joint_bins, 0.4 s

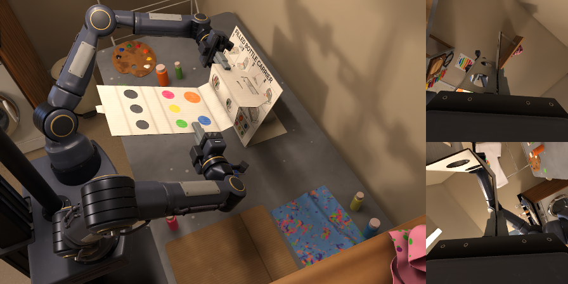R joints 13 25 4 105 67 83 -15, 440 -75 455, 0 100 0, -43 0 -90, 1. L joints 22 49 30 64 49 78 13, 594 79 481, 0 -100 0, 47 0 88, 1. Torso joints 590. Base. Camera 298 -717 1250, 17 58 -80, 93 -37 -8

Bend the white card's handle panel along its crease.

128 128 128 128 128 128 128 0 127 123 117 142 138 128 198 1 128 128 128 128
